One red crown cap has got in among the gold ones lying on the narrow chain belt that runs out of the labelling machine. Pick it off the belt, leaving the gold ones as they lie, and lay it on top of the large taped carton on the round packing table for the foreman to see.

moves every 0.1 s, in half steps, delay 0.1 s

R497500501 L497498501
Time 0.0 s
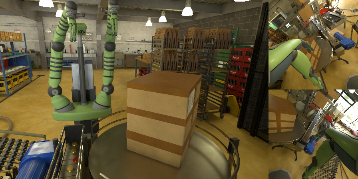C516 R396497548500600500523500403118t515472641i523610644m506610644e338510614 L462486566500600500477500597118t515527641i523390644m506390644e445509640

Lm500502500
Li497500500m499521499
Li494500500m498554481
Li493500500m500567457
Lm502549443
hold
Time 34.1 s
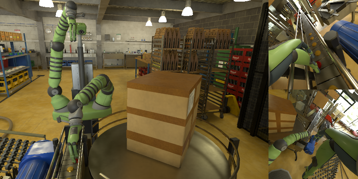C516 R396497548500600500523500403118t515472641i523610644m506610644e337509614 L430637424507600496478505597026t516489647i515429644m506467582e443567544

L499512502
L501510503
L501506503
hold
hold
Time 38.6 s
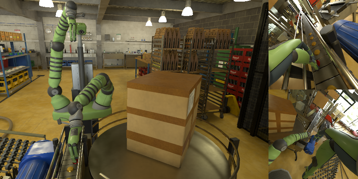C516 R396497548500600500523500403118t515472641i523610644m506610644e337509614 L430639425508599493478508597010t516478647i516442643m507464568e443566545

L499494502
L499492502
hold
hold
hold
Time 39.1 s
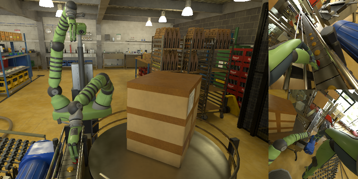C516 R396497548500600500523500403118t515472641i523610644m506610644e337509614 L430639425508599493478509597010t516477647i516442643m507464568e443565545

hold
hold
hold
hold
L501494503i501511496
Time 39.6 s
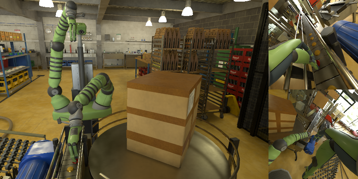C516 R396497548500600500523500403118t515472641i523610644m506610644e337509614 L430639424508599493478509597010t516477647i516442643m507464568e443565545

L499490502
L499486502
L495484502
L493482502
L491482501
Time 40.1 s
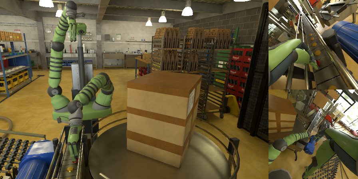C516 R396497548500600500523500403118t515472641i523610644m506610644e337509614 L429637424508599493478509597009t516478647i516442643m507464568e443565545

L494482500
L494482500
L494484500
L495486502
hold
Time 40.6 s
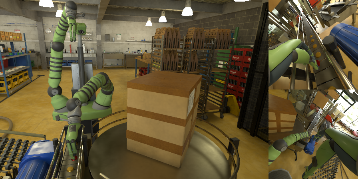C516 R396497548500600500523500403118t515472641i523610644m506610644e337509614 L428634424508599493478509597009t516478647i516442643m507464568e442565545

hold
hold
hold
hold
hold
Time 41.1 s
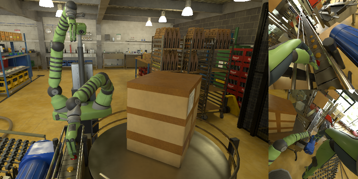C516 R396497548500600500523500403118t515472641i523610644m506610644e337509614 L428633424508599493478509597009t516478647i516442643m507464568e442564545

hold
hold
hold
hold
Lt498490500i501512495
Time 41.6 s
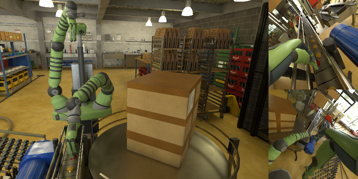C516 R396497548500600500523500403118t515472641i523610644m506610644e337509614 L428633424508599493478509597009t516478647i516442643m507464568e442564545

hold
hold
L499484502
L497470503
L496446505
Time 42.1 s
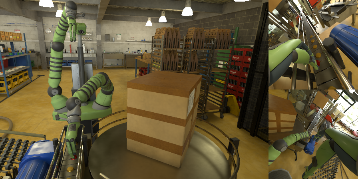C516 R396497548500600500523500403118t515472641i523610644m506610644e337509614 L428632424508599493478509597009t516478647i515442643m507464568e442564546

L492426510
L490402515
L487386523
L488372532
L496366539
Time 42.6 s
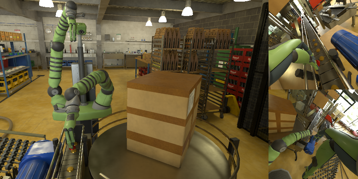C516 R396497548500600500523500403118t515472641i523610644m506610644e337509614 L426615426508599493478509597009t516478647i515442643m507464568e441557549

L512364547
L527366553
L544372558
L553376561e542440553
L562382567500496500500e545444554
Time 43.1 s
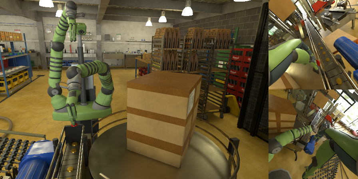C516 R396497548500600500523500403118t515472641i523610644m506610644e337509614 L430589436508599493478509597009t516478647i515442643m507464568e446544559

L568386569500494500500
L571392572500492500500
L574394574500490500500
L578398575500488500500
L580402576500488500500
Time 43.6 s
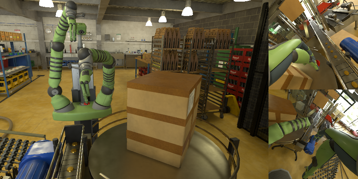C516 R396497548500600500523500403118t515472641i523610644m506610644e338510614 L444566450508599493473509596009t516478647i515442643m507464568e454533572

L584408578502488501500
L587412579502488501500
L591416580503486499500
L592420583501486498500
L594424584501486498500
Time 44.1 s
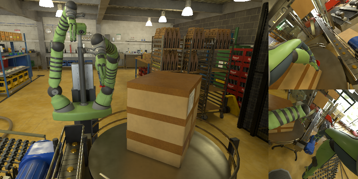C516 R396497548500600500523500403118t515472641i523610644m506610644e338510614 L463548465509599494465509593009t516478647i515442643m507464568e461526584

L599428583500486500500
L603436583500486500500
L606440582500486500500
L610448581500488500500
L613454580500488500500
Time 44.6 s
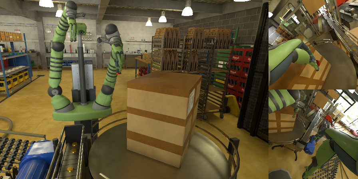C516 R397497548500600500523500403118t515472641i523610644m506610644e338510614 L484535481509599495456509589009t516478647i515442643m507464568e467522595

L618464578501488498500
L621470575501490498500
L626482568501490498500
L631492561500492500500
L632506551
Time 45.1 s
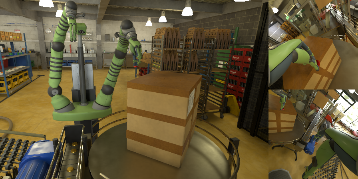C516 R397497548500600500523500403118t515472641i523610644m506610644e338510614 L509529496510599496449509586009t516478647i515442643m507464568e474521603

L632516542
L626530530
L616542517
L595548505
L572550498
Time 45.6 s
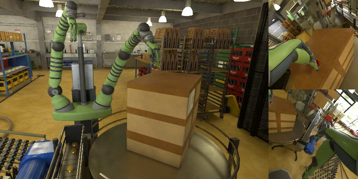C516 R397497548500600500523500403118t515472641i523610644m506610644e338510613 L535535502509599496448508585009t516478647i515442643m507464568e482524603

L545542494
L526534495
L511520498
hold
hold
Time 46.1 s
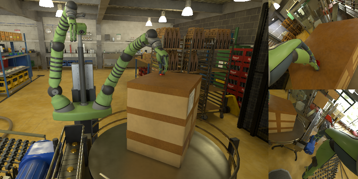C516 R397497548500600500523500403118t515472641i523610644m506610644e338510614 L543542501510599496448509585010t516478647i515442643m507464568e484526602

L497502501
hold
hold
Lt499495500i501506498m500500499
Lt501500500i500501500m500500499
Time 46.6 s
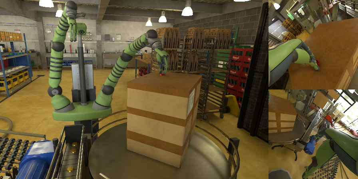C516 R397497548500600500523500403118t515472641i523610644m506610644e338510613 L543542501510599496448509585010t516478647i515442643m507464568e484526602

Lt500501500i500499500m500500499
Lt500502500i500498500m500500499
Lt499503500i500497500
Lt499504500i500497500
Lt499509499i500491500m500500502
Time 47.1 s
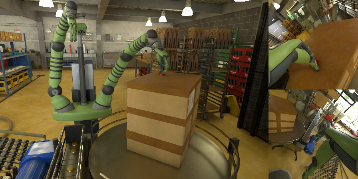C516 R397497548500600500523500403118t515472641i523610644m506610644e338510613 L543542501510599496448509585012t517479647i515439643m506464568e484526602

Lt498511499i500493500m500502508
Lt498511499
Lt498510499m500499505
Lt498508499m501500503
Lt498507499m501500503
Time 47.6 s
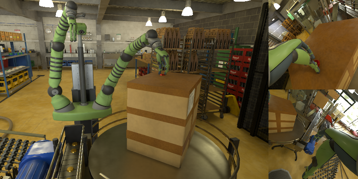C516 R397497548500600500523500403118t515472641i523610644m506610644e338510614 L543542501510599496448509585023t516487646i515432643m506465575e484526602

L496492505t498512498i500494500m500500503
L496478505t498514498i500492501m500500503
L489454513t498513498m500500503
L478426524t499505499i500497500m500500502
L461410545t501496501m500501502
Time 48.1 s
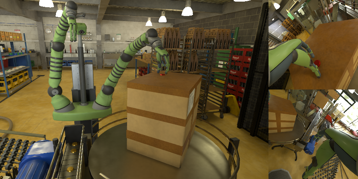C516 R397497548500600500523500403118t515472641i523610644m506610644e338510614 L543538502510599496448509585042t514502644i515424644m506466579e484526601

L444410566t501493501
L431420585t501494501
L424434595m500501501
L427450590
L438464577
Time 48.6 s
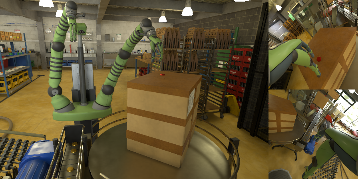C516 R397497548500600500523500403118t515472641i523610644m506610644e338510614 L532522516510599495448509585036t515496646i515424644m506466580e478519615

L453476555
L472488532
hold
hold
hold
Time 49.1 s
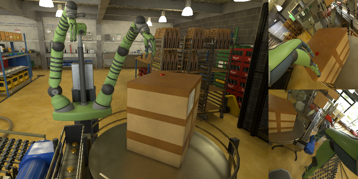C516 R397497548500600500523500403118t515472641i523610644m506610644e338510613 L525519524510599495448509585036t516496646i515424644m506466580e475517623

hold
hold
hold
L495496502
L493496502
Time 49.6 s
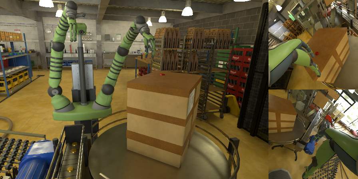C516 R397497548500600500523500403118t515472641i523610644m506610644e338510613 L525519524510599496448509585036t516496646i515424644m506466580e475517623

hold
hold
hold
hold
hold
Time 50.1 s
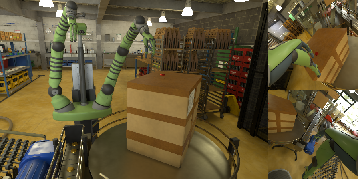C516 R397497548500600500523500403118t515472641i523610644m506610644e338510613 L524519524510599496448509585036t516496646i515424644m506466580e475517623

hold
hold
hold
hold
hold
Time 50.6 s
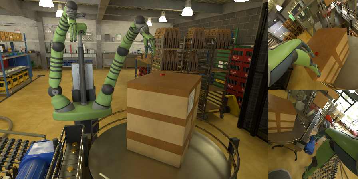C516 R397497548500600500523500403118t515472641i523610644m506610644e338510613 L524519524510599496448509585036t516496646i515424644m506466580e475517623

hold
hold
hold
hold
hold
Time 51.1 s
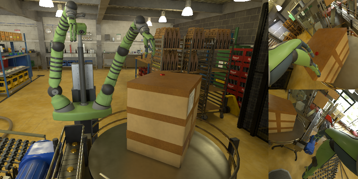C516 R397497548500600500523500403118t515472641i523610644m506610644e338510613 L524519524510599496448509585036t516496646i515424644m506466580e475517623

hold
hold
hold
hold
hold
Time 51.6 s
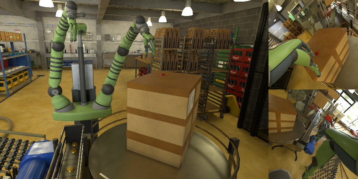C516 R397497548500600500523500403118t515472641i523610644m506610644e338510613 L524519524510599496448509585036t516496646i515424644m506466580e475517623

done
